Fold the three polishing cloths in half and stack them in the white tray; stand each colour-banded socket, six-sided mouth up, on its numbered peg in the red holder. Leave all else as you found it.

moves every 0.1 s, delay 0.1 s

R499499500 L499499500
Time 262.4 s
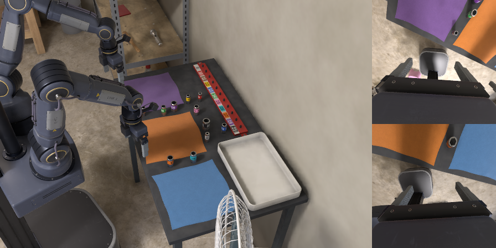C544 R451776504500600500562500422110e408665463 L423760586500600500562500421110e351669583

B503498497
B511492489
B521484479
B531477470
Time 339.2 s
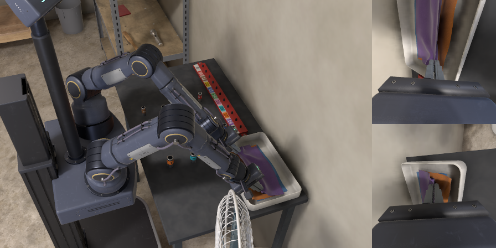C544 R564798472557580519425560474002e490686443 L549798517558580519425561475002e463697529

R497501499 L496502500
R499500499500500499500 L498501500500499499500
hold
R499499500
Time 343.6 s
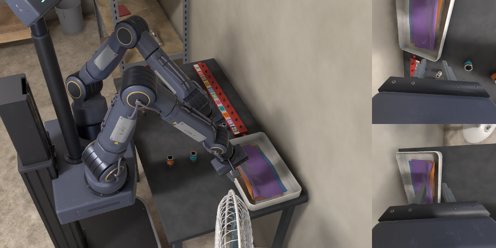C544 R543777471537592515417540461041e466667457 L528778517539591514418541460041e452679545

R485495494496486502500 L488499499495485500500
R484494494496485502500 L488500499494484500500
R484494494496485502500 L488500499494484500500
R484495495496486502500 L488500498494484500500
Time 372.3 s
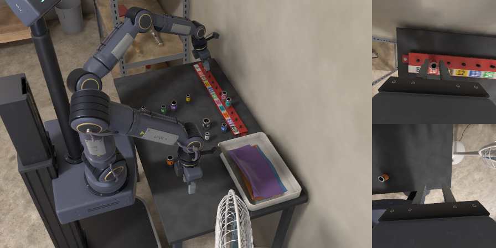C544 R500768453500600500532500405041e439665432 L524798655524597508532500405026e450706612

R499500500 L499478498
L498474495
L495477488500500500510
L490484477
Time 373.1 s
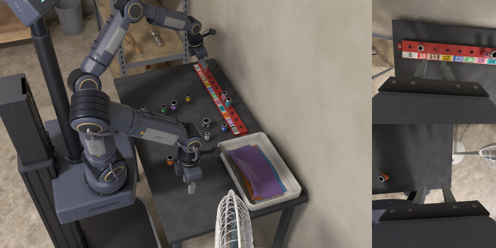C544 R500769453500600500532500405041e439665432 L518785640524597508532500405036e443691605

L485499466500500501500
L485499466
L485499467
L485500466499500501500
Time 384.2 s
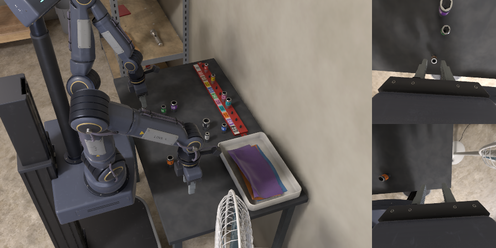C544 R500769453500600500532500405041e439665432 L451792580510599503532500405035e409664583

L499516499
L499514500
L500511500
L500508500
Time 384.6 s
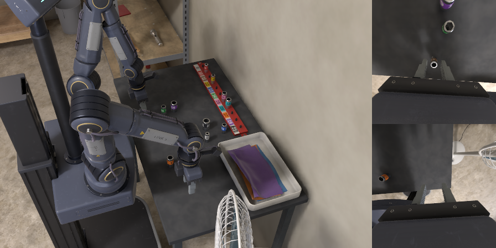C544 R500769453500600500532500405041e439665432 L451799580510599503532500405035e422666581

L499505500
hold
hold
hold
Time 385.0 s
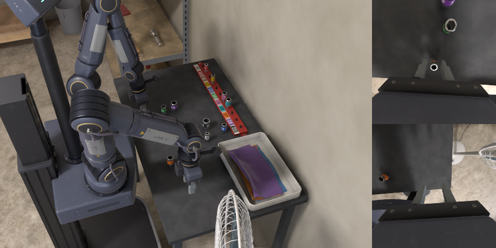C544 R500769453500600500532500405041e439665432 L451802580510599503532500405035e427668580

L499500500500500500487
hold
hold
hold
hold
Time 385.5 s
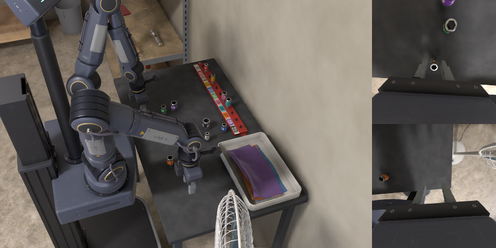C544 R500769453500600500532500405041e439665432 L451802580510599503532500405035e427668580

hold
hold
hold
L499499500500500500487
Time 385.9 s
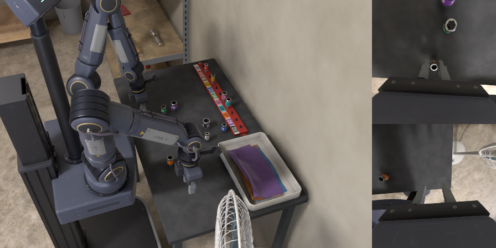C544 R500769453500600500532500405041e439665432 L451802580510599503532500405022e427668580

hold
hold
hold
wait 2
L499496500
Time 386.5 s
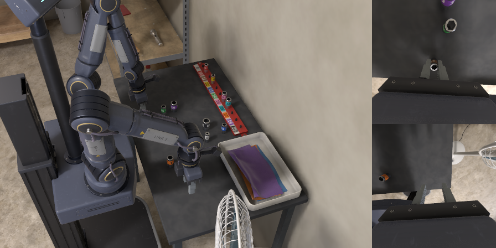C544 R500769453500600500532500405041e439665432 L451802580510599503532500405016e427668580

L499492500
L499487500
L499483500
L500479500
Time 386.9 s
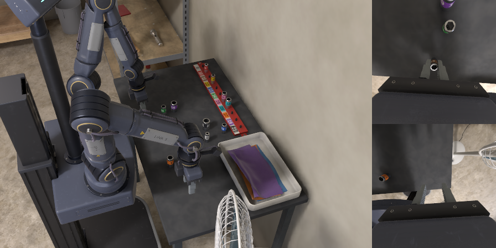C544 R500769453500600500532500405041e439665433 L451799580510599503532500405016e421666581

L500475501
L504473504
L509474508
L519482516
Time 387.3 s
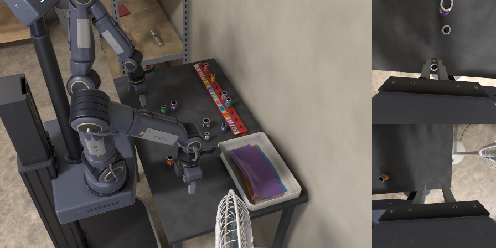C544 R500769453500600500532500405041e439665433 L452789581510599503532500405016e404664584

L526494522
L529500525
L531500526
L529499525
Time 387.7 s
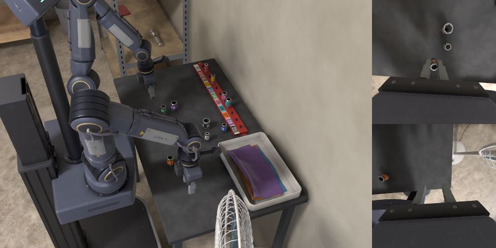C544 R500769453500600500532500405041e439665432 L462784589509600503532500405016e408665585

L529499526
L529499525
L530499525
L530499525
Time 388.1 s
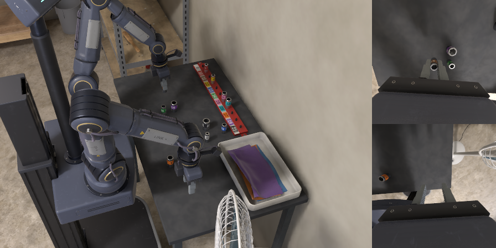C544 R500769453500600500532500405041e439665432 L476784601509600503532500405016e418668588

L529500525
L529500526
L529499525
L530499525
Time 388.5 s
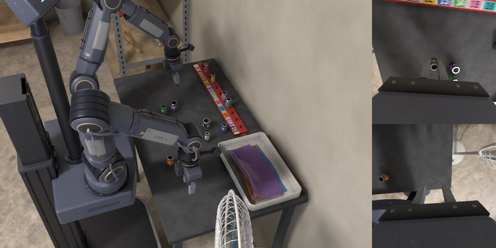C544 R500769453500600500532500405041e439665432 L489784612509600503532500405016e428673592

L529499525
L529499525
L529499525
L530500526
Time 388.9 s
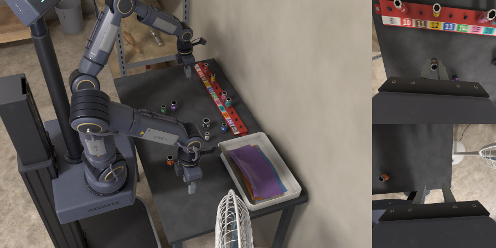C544 R500769453500600500532500405041e439665432 L502784623509600503532500405016e438680596

L529499525
L528499524
L528499523
L525500521
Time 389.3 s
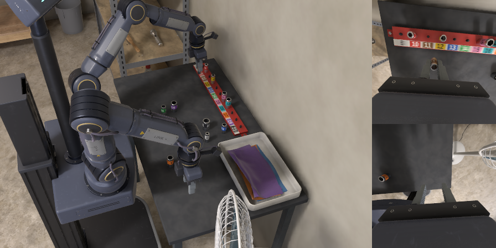C544 R500769453500600500532500405041e439665432 L516784634509600503532500405016e448691601

L522502519
L516508514
L512513510
L506515506
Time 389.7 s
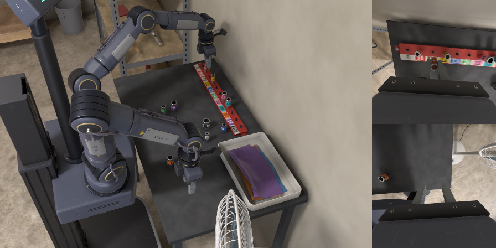C544 R500769453500600500532500405041e439665432 L525786642509600503532500405016e455702604

L502513502
L500510499
L499508499
hold
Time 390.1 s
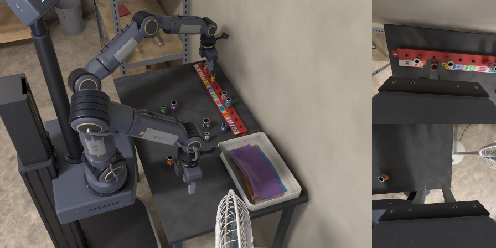C544 R500769453500600500532500405041e439665432 L527792644510599503532500405016e458707605

hold
hold
L499501499
L498503499
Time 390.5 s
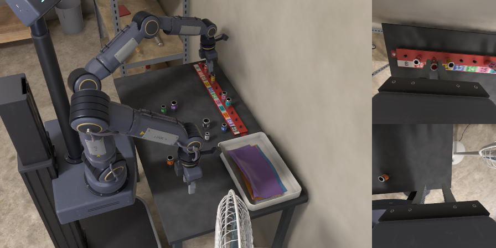C544 R500769453500600500532500405041e439665432 L527793644509599503532500405016e458708605

L498504500
L498504500
L499505499
L499505499
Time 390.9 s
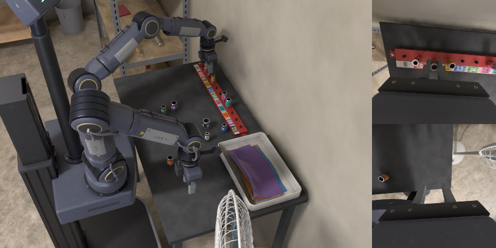C544 R500769453500600500532500405041e439665432 L527796644510599503532500405016e458708605

L499504500
L499503500
L499503499
L499502499
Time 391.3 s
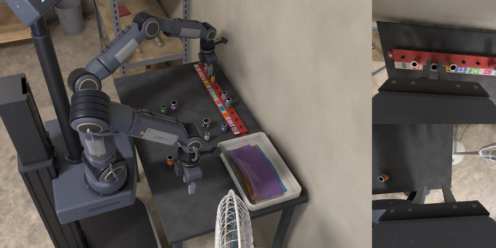C544 R500769453500600500532500405041e439665432 L527798644510599503532500405016e458709605

L499502500
L499502500
hold
L499500499
